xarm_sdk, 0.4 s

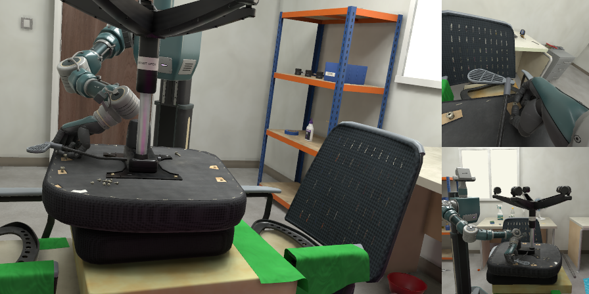R 605 66 817, 42 -2 -91, 12 -99 8, 0, tips 17 36 105, 19 56 108, 6 45 74, -9 41 65, -21 40 59. Camera 1526 889 1144, -91 -37 -21, -40 91 11
arm.set_servo_cartesian([605.3, 65.9, 817.3, 174.9, -24.4, 9.3])
arm.set_gripper_position(0)
arm.move_thumb(16.9, 36.2, 105.0)
arm.move_index(19.3, 55.7, 107.5)
arm.move_middle(6.3, 44.5, 73.9)
arm.move_ring(-9.5, 40.6, 65.2)
arm.move_little(-21.0, 40.0, 59.1)

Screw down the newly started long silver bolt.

arm.set_servo_cartesian([606.6, 67.0, 817.6, 174.8, -24.4, 9.3])
arm.set_gripper_position(43)
arm.move_thumb(16.6, 32.3, 105.2)
arm.move_index(20.6, 60.6, 107.6)
arm.move_middle(6.3, 44.6, 74.0)
arm.move_ring(-9.5, 40.7, 64.6)
arm.move_little(-20.8, 40.0, 59.2)
